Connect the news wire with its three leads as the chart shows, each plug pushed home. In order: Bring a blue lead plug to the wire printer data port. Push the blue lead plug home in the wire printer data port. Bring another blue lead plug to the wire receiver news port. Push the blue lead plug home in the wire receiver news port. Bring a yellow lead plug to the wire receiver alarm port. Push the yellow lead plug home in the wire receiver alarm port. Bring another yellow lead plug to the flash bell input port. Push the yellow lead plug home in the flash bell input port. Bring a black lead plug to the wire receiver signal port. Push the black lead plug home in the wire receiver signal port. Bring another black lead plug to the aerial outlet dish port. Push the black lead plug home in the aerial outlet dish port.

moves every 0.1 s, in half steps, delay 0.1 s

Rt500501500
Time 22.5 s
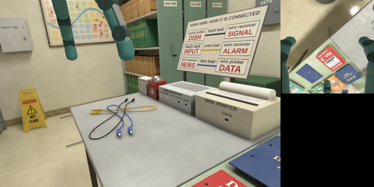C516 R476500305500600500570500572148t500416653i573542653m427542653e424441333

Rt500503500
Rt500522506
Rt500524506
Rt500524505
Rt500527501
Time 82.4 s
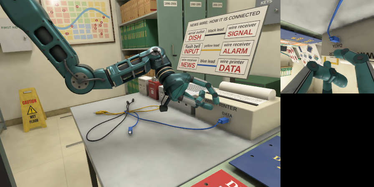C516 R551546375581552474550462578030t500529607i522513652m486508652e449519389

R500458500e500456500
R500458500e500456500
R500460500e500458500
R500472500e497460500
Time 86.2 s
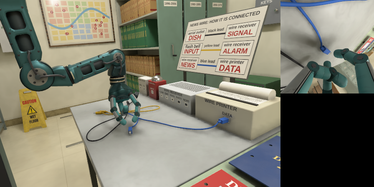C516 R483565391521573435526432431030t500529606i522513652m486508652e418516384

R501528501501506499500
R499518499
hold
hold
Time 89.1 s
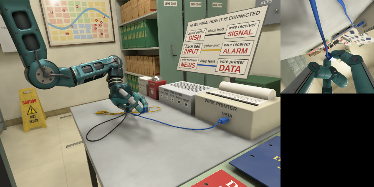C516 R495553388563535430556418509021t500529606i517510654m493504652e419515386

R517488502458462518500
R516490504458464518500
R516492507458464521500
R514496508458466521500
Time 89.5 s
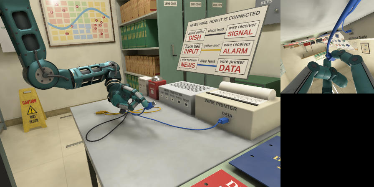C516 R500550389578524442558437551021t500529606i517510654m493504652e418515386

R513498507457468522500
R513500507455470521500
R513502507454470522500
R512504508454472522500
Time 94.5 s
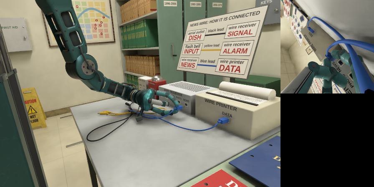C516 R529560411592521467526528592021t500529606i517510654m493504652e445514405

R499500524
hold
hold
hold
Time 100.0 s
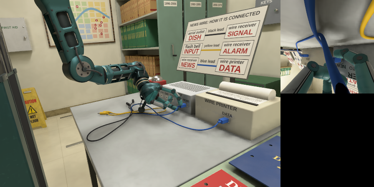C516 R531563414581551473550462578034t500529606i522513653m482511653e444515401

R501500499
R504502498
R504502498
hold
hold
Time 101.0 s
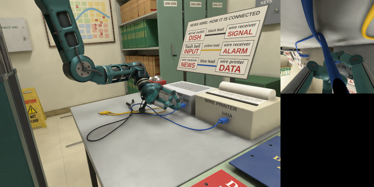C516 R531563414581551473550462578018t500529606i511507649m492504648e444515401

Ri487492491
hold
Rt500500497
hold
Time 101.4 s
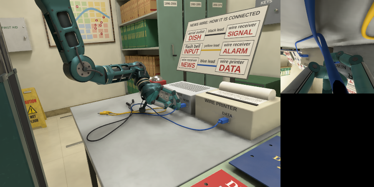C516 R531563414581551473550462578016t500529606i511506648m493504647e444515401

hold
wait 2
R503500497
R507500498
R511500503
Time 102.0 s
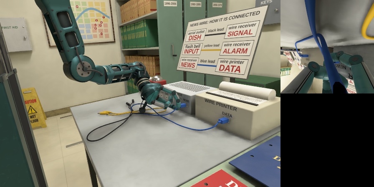C516 R532563414581551473550462578016t500529603i510506648m493504647e444515401

R514498505
R519498509t500500502
R522496512t500499500
R524496515t500499499
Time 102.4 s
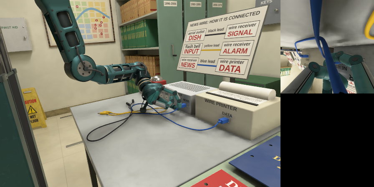C516 R532564414581552473550463578016t500529604i510506647m493504646e446515402

R529494516
R532494519
R529496516503500497500
R529494516
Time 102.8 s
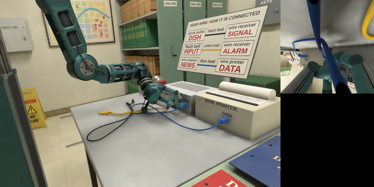C516 R534564415580552472551464578015t500528603i510506647m493504646e447514403

hold
hold
R520494511
R510494504
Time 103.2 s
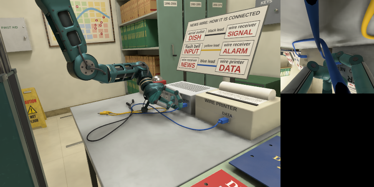C516 R534564415580553472551464578015t500528603i510506646m493504646e448514404

R501496499
R493498496
R491498495501500499500
hold
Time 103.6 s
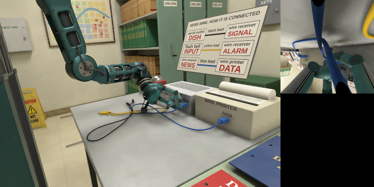C516 R533564415581552473550462578015t500528603i510506647m493504646e445515402

hold
Rt500501501
Rt500501502i503502499m494504502
Ri507504499m493504499
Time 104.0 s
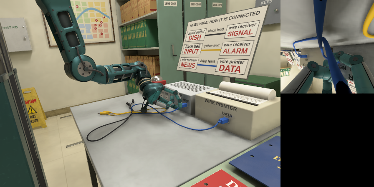C516 R533563414582552474549462578016t500528603i511506648m493504646e445515401

Rt500501502
Ri508505499m491505501
Rt500500498i502501503m494503504
Ri497498502m500500503
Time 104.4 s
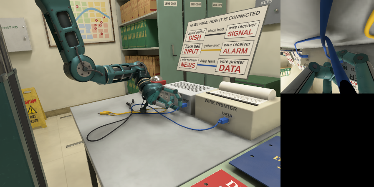C516 R532563414581552473550462578027t500530606i517510647m487508646e445515401

Rt500499498i493496501m503498502
Ri496497502m502499502
Rm500500503
Rt500500501i501500503
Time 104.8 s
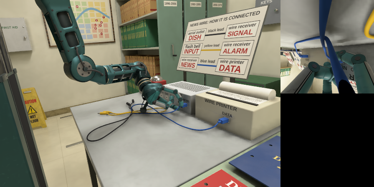C516 R533564414581552473550462578025t500529603i514508649m486508650e445515401

Rt500500502
hold
Rt500501502
R500498500500498500500
R492496500500492497500
R484492502498484496500
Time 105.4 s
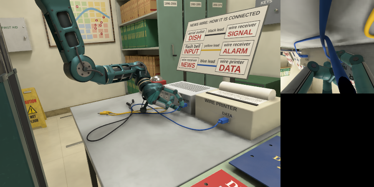C516 R533563414582552474549462578027t500530606i515509652m485509652e445515401

R479488502498478493500
R477484501498474490500
R477484489500472489500
R482484478500474489500
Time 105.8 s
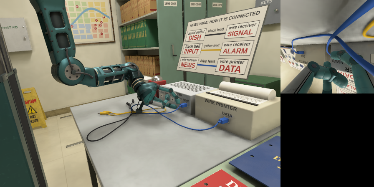C516 R528561414587547487534460585027t500530606i515509652m485509652e437516395

R488486466501480490500
R493486461500484492500
R496488460500488494500
R496490466500492494500
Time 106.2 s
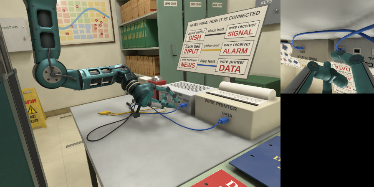C516 R526557407591541501518458589027t500530606i515509652m485509652e424515385

R498494479
hold
hold
R500500500
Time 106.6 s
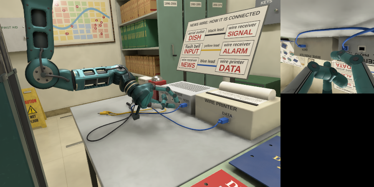C516 R526556404592540502516458589027t500530606i515509652m485509652e421514384

hold
R500490500e500492500
R500476500e501478501
R500462500e500462500
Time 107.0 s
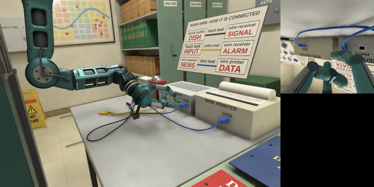C516 R526554404592540502516458589027t500530606i515509652m485509652e421513384

R500450500e500456500
R500446500e500454500
R500448500e500456500
R500456500e500456500
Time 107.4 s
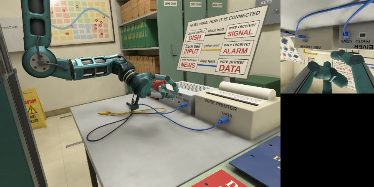C516 R526543404592540502516458589027t500530606i515509652m485509652e421503384

R500458500e500456500
R500458500e500456500
R500458500e500456500
R500462500e501456501
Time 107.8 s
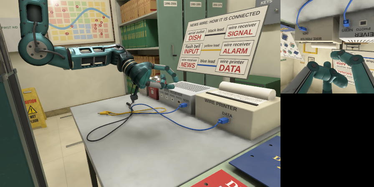C516 R526535404592540502516458589027t500530606i515509652m485509652e421494384

R500474500e501460501
R500488500
hold
hold
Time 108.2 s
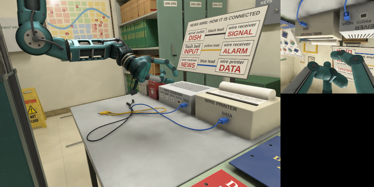C516 R526532404592540502516458589027t500530606i515509652m485509652e421489384

hold
hold
R486516520495488514500
R474534539489474526500
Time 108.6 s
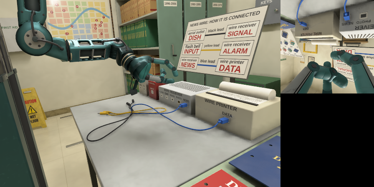C516 R526532404592540503516458590027t500530606i515509652m485509652e421489384

R462546552487464534500
R458550556484460537500
R452550556484456537500
R449546556484454537500
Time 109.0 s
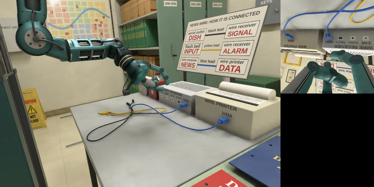C516 R516543417573565521498472596027t500530606i515509652m485509652e422489383

R443544551485454536500
R440538548487454534500
R437536543485452533500
R434532540485452533500
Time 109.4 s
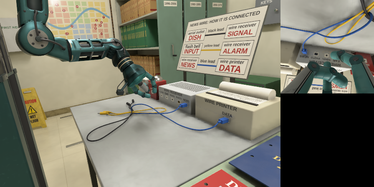C516 R503552427547582533472479594027t500530606i515509652m485509652e423489382

R433530536487450531500
R431526531488450530500
R431520526487448529500
R430518522488448527500
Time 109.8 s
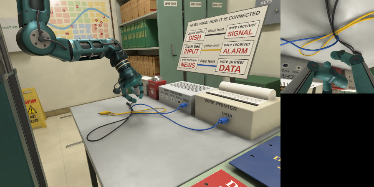C516 R488558434516592535446479581027t500530606i515509652m485509652e424490382

R430514519489448526500
R431512514489448526500
R432508510491446524500
R435506507492446526500
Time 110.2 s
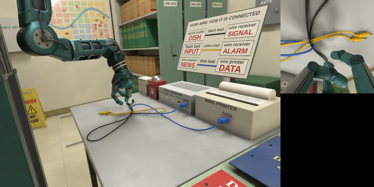C516 R475560437490595529426474562027t500530606i515509652m485509652e425490382

R436502503492446523500
R442500500493446521500
R448500497495450520500
R456500497496458516500
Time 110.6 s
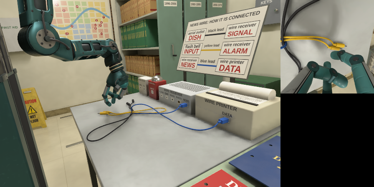C516 R460561437465593514412462529027t500530606i515509652m485509652e426490382

R474500498497476509500
R490500499
hold
R500500500500500500500
Ri494496500m506496500
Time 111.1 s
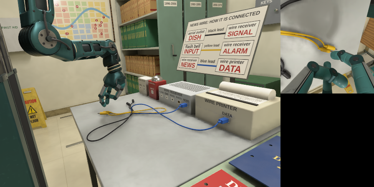C516 R457561436460591508411459520027t500530606i515509652m485509652e427490381

hold
hold
hold
hold
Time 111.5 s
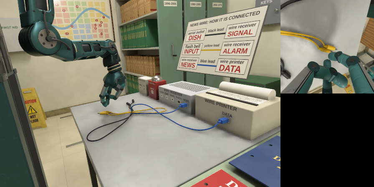C516 R457561436460591508411459519018t500530606i509505652m491505652e427490381

hold
Rt500499498
Rt500499497
Rt500499498
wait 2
R500520500501498501500t500500501
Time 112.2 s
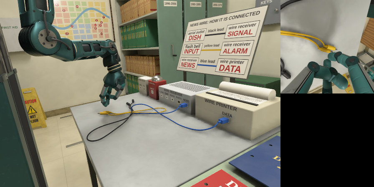C516 R457561436460591508411459519017t500529604i509505652m491505652e427490382

R500538503501496501500
R500540503t500500502
R501530501t500501502
R500516500
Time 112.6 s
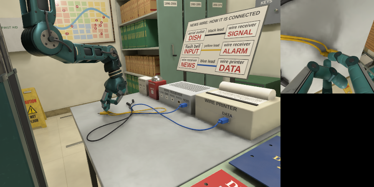C516 R457567437459591508411458518017t500529605i509505652m491505652e428490383

R500506500t500500498
Rt500499497i500500501
hold
hold
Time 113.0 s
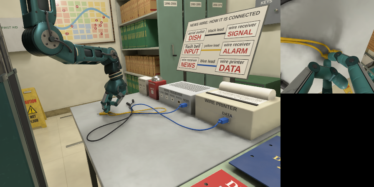C516 R457568436459591508411459518017t500529603i509505653m491505652e428490383

hold
Rt500500501i499500500
hold
Rt500501502
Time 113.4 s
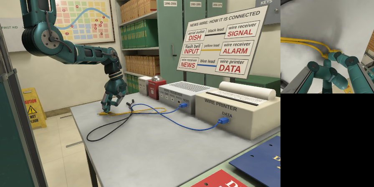C516 R457568436459591508411459518016t500529604i509505653m491505652e428490383

R502502507t500501502
R503502517i499499499
R505500524t500499499
R503498523t500499497i498499498
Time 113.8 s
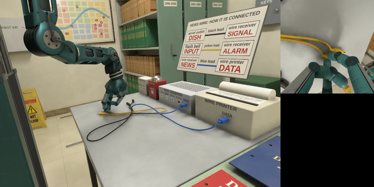C516 R457568439459591508411459518017t500529605i509505653m491505652e429490385

R503492517t500499498m501500501
R503484508
R500486503i501500500
R500494500t500500501i501501501m500500499
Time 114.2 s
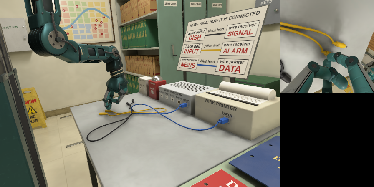C516 R458566441460591508411459518015t500529603i507504651m491505653e430491386

Rm500500499
Rt500501502
Rt500501502
Ri507504500m493504500
